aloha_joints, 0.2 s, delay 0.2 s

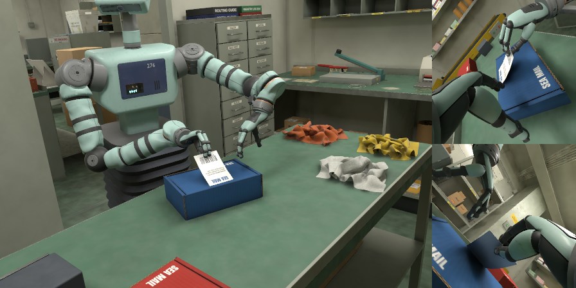R joints 23 4 -45 103 -43 -70 80, 513 -3 133, 81 -8 -57, 58 6 81, 0, tips 13 34 104, 17 44 104, 4 42 105. L joints 60 36 -35 73 111 -93 -15, 561 121 132, -2 1 -100, -22 98 1, 81, tips 13 10 103, 17 -85 105, 3 -89 105. Torso joints 301. Base. Camera 1398 -524 510, -80 50 -32, 55 83 -7
[1.049, 0.629, -0.611, 1.271, 1.945, -1.626, -0.260, 1.00, 0.013, 0.010, 0.103, 0.017, -0.085, 0.105, 0.003, -0.089, 0.105, 0.399, 0.071, -0.784, 1.797, -0.742, -1.225, 1.391, 0.00, 0.013, 0.034, 0.104, 0.017, 0.044, 0.104, 0.004, 0.042, 0.105, 0.301, 0.000, 0.000, 0.000]

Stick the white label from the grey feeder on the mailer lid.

[1.145, 0.521, -0.689, 1.158, 1.820, -1.610, -0.233, 1.00, 0.013, 0.010, 0.104, 0.017, -0.089, 0.104, 0.003, -0.090, 0.105, 0.355, 0.075, -0.818, 1.773, -0.813, -1.211, 1.454, 0.00, 0.012, 0.040, 0.102, 0.017, 0.040, 0.103, 0.003, 0.039, 0.104, 0.301, 0.000, 0.000, 0.000]
